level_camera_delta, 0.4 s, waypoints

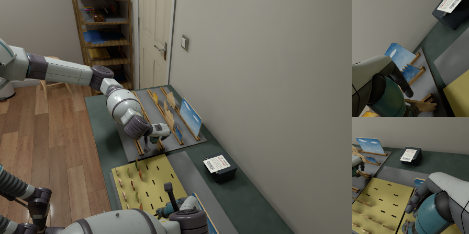R 30 652 344, -56 76 33, 77 34 53, 19, tips 21 38 153, 30 78 154, 6 78 154. L -15 793 800, -8 91 40, -85 15 -51, 9, tips 22 -38 153, 24 -79 155, 9 -55 93. Base. Camera 881, 6 62 78, 100 -9 0

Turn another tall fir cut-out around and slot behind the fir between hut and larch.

R500500500500500500499t500500501i500500500m500500501 L500500500500500500494t500496500i500504500m500500500 B500500500
